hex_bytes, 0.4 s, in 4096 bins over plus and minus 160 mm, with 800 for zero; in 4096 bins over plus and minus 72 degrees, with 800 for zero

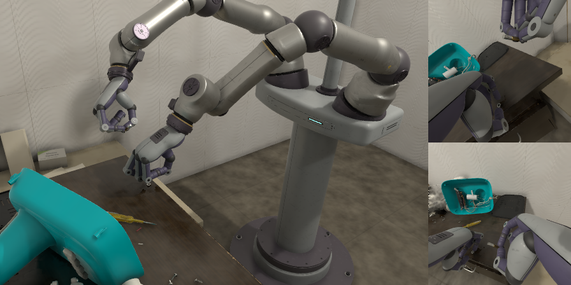R -195 498 906, 49 78 -40, -76 15 -64, 0, tips 17 42 113, 24 56 113, 6 32 79, -11 28 71. L -123 583 829, -1 100 -2, 82 2 57, 2, tips 17 -34 113, 25 -68 114, 5 -37 98, -11 -31 89. Camera 1340, 3 49 87, 100 -5 0

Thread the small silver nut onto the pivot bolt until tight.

800800800800800800FFF8008008008008008008008008008008008007E37D683A800800800FB2800800800800800800800800800800800800
